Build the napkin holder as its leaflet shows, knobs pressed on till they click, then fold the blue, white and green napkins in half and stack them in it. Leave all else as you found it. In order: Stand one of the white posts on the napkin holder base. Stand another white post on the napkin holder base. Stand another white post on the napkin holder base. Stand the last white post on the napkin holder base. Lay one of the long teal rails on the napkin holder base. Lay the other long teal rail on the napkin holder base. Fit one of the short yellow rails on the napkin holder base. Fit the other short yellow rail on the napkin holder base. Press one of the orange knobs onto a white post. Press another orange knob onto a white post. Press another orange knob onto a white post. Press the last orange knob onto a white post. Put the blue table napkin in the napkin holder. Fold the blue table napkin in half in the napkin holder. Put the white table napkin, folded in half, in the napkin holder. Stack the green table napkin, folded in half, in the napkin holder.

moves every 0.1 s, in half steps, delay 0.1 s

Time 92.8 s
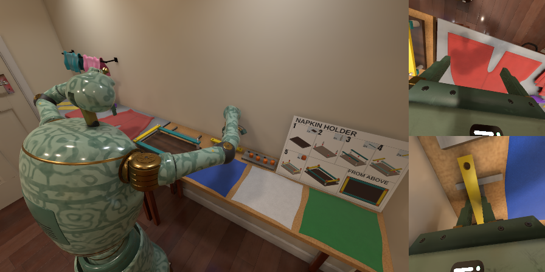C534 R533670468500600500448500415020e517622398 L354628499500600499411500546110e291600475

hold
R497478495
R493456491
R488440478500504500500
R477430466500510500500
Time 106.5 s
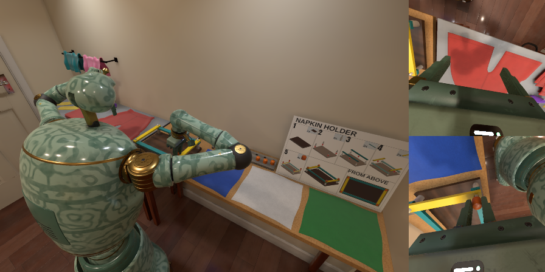C534 R463650425485598509449500414020e526607375 L354628499500600499411500546110e291600475

R500514498
R500512498
R500510500
R498510500
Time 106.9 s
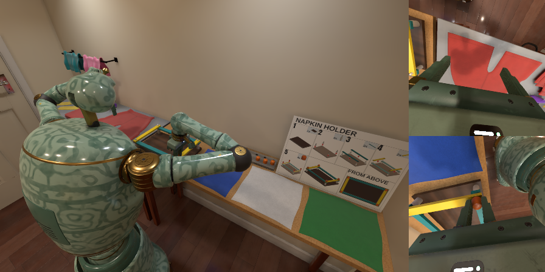C534 R464653425485598509448500414020e527609375 L354628499500600499411500546110e291600475

hold
hold
hold
R500510500
R500514500
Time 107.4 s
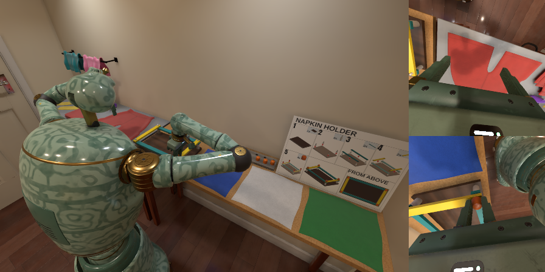C534 R463653425485598509448500414020e527609375 L354628499500600499411500546110e291600475

R500518500
R500522500
hold
hold
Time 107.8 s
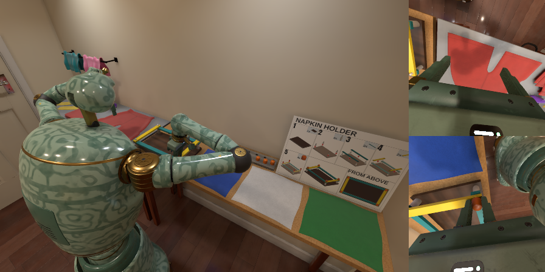C534 R463654425485598509448500414021e527610374 L354628499500600499411500546110e291600475

hold
R500508500
R500500500
R500496500
R500494498
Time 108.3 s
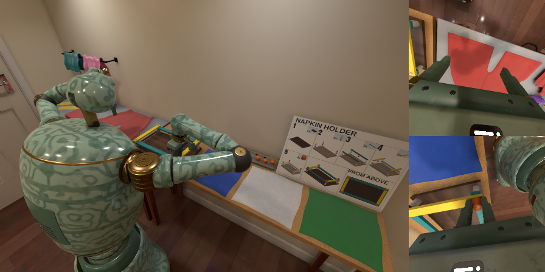C534 R463654425485598509448500414020e527609375 L354628499500600499411500546110e291600475

hold
hold
R500498500
hold
hold
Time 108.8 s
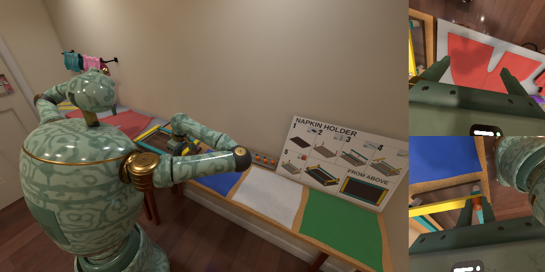C534 R463653425485598509448500414020e527609375 L354628499500600499411500546110e291600475

R500504500
R500508498
hold
hold
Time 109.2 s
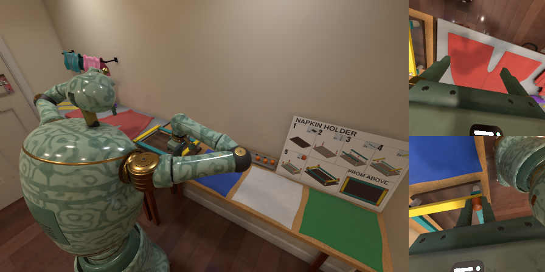C534 R463654425485598509448500414020e527609374 L354628499500600499411500546110e291600475

R500502500500500500515
hold
R500500498
R500498500
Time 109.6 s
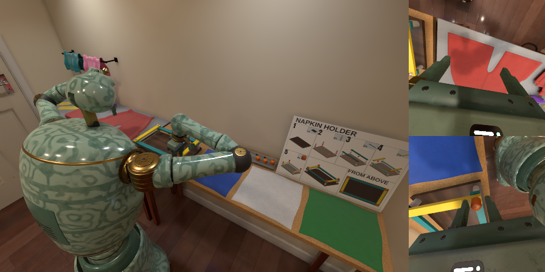C534 R463654425485598509448500414035e527610374 L354628499500600499411500546110e291600475

R500486500
R500472498
R505464493
R510462491
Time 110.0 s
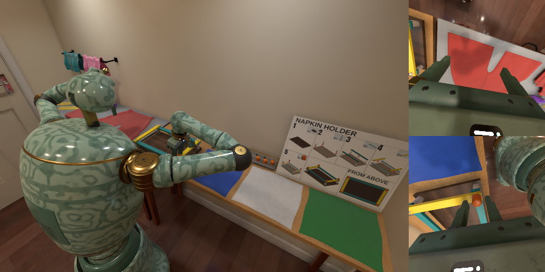C534 R464651425485598509448500414035e527608374 L354628499500600499411500546110e291600475

R507476495
hold
R500500498
R500500498
hold
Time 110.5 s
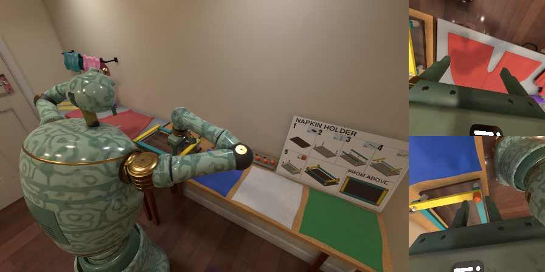C534 R465646424485598509448500414035e527605372 L354628499500600499411500546110e291600475

hold
R519498505500504500500
R543496511500508500500
R566494515500512500500
R584492518500516500500
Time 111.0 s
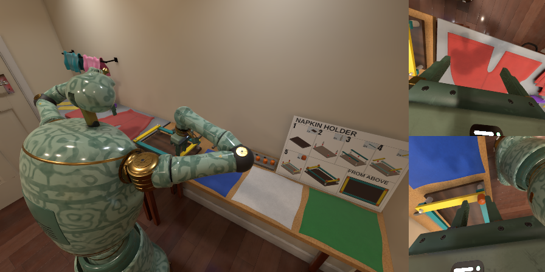C534 R470645426485598509446500416035e527605369 L354628499500600499411500546110e291600475

R592494518500518498500
R595498516500518498500
R595502514500518500500
R595502512500520498500
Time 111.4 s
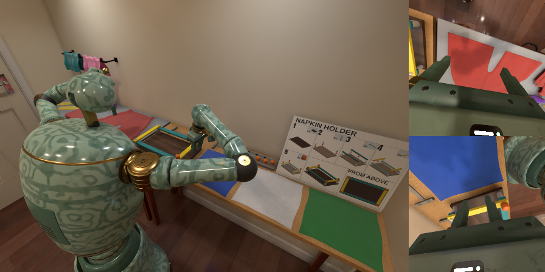C534 R489644430486598511436499424035e528607360 L354628499500600499411500546110e291600475

R596504508500520498500
R596506506500518498500
R596508506502518498500
R596508506502520498500
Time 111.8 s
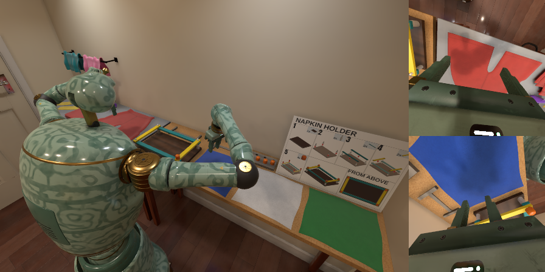C534 R511646432488598512425499433035e528608355 L354628499500600499411500546110e291600475

R596510506500520498500
R596512506500518498500
R594514506500518498500
R594516506500520498500
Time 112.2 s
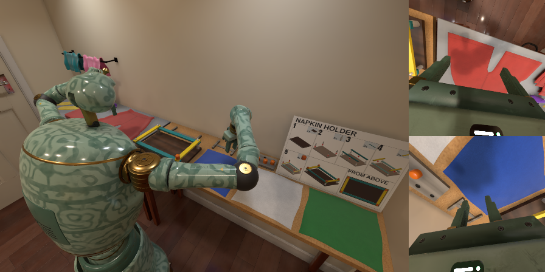C534 R532648433490598514417499445035e528610355 L354628499500600499411500546110e291600475

R592516507500520498500e500500524
R592518509500520498500e500502535
R591524511500518498500e499504542
R585530512500516498500
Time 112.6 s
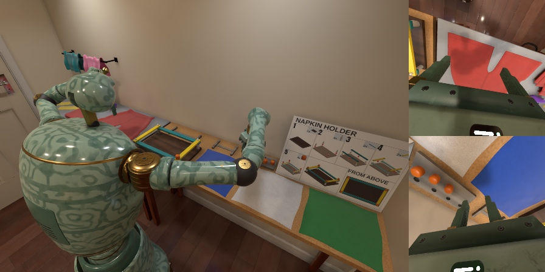C534 R553652434492598515409499458035e528610361 L354628499500600499411500546110e291600475

R567526513501512496500
R547522510503510496500
R525512506
R508502503500502498500
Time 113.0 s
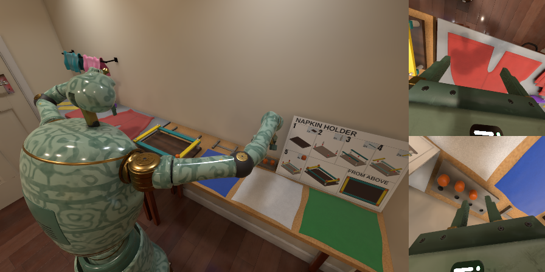C534 R567658436493599516406499466035e527612371 L354628499500600499411500546110e291600475

R500498502
hold
R500500500500500500497
R500510502
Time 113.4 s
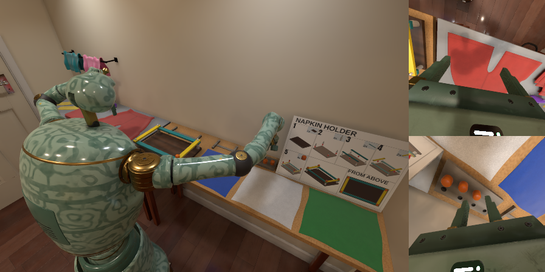C534 R569659437494598516405500467035e527612372 L354628499500600499411500546110e291600475

R499522504
R499530504
R497532504
R497530506
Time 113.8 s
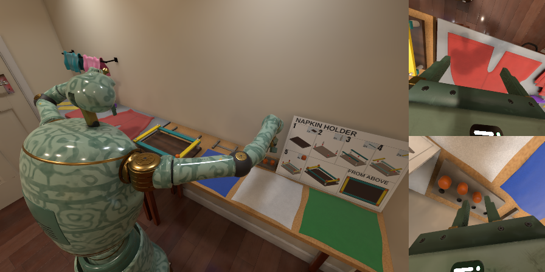C534 R569662438494598516405499467032e527614373 L354628499500600499411500546110e291600475

R497524504
R500512502
hold
R498500500
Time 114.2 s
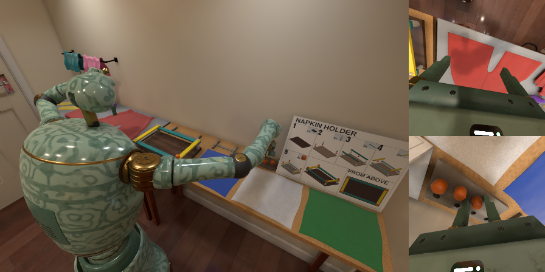C534 R569668439494599516405499467032e527616373 L354628499500600499411500546110e291600475

R498500500500500498467
hold
R500498498
hold
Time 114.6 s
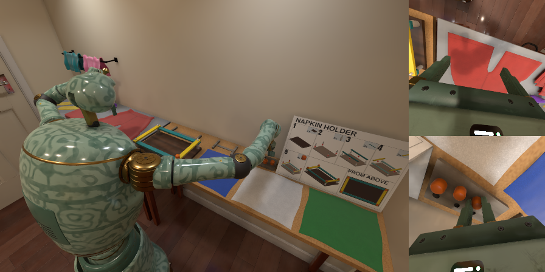C534 R569669439495599516405500467020e527616373 L354628499500600499411500546110e291600475

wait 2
R498476500
R496452499
R482436499500498500500
R463430502500496502500
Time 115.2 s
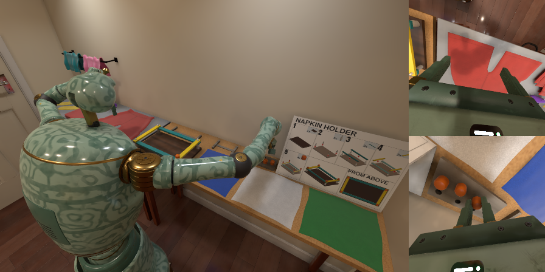C534 R568664439495599516405500467020e527614373 L354628499500600499411500546110e291600475

R434434505500496502500
R412444507500496502500
R406462506500494502500
R410478507500492502500
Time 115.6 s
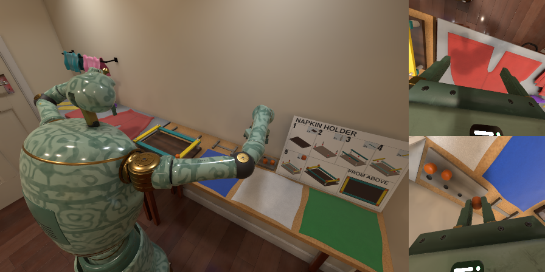C534 R555650440495598517406501465020e528610367 L354628499500600499411500546110e291600475

R409484511500492502500
R407486511500494502500e500486498
R403488510500494502500
R401488512500494502500
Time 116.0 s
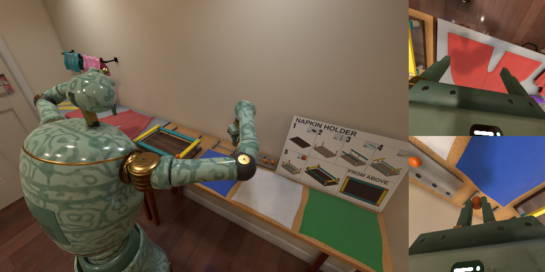C534 R535646442494598516408501460020e528608364 L354628499500600499411500546110e291600475

R401490512498492502500
R398492513500492502500
R398492513500494502500
R396492513500494502500
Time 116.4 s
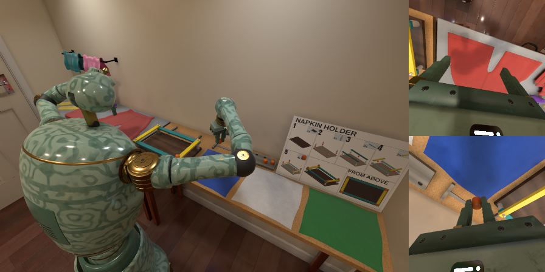C534 R514644445493598516410501456020e528606367 L354628499500600499411500546110e291600475

R396494513500492502500
R398496513500492502500
R400496514500494500500
R400498514500494500500
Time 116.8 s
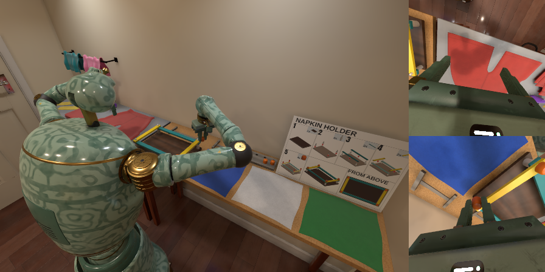C534 R491642448492599515413500451020e526603376 L354628499500600499411500546110e291600475

R400498514500492502500
R402498514500492502500
R403500512500492502500
R403500512500492500500
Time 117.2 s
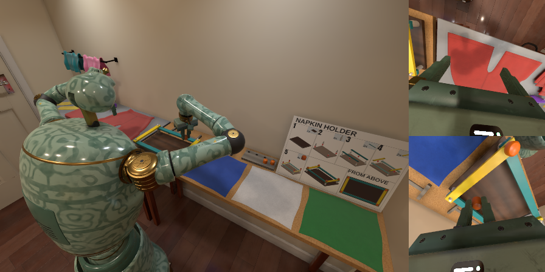C534 R470642451491599514415500447020e521599390 L354628499500600499411500546110e291600475

R405500512502490500500
R403500512502490502500
R402500514500492502500
R402500516500492500500
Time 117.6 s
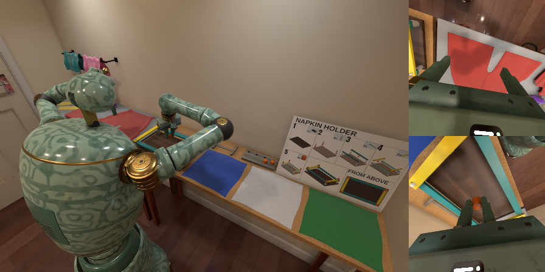C534 R448642454490599514419500441020e512596405 L354628499500600499411500546110e291600475

R402500516502492500500
R404500516502492502500
R406502519500492502500e430502557
R407502521502492502500
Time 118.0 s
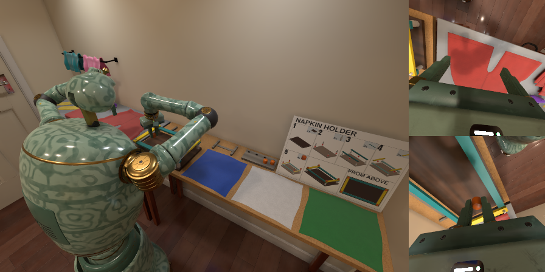C534 R427642458490599513423500437020e497592420 L354628499500600499411500546110e291600475

R405504525502492500500
R411504526502492500500
R426506520502494502500
R449506516502496502500
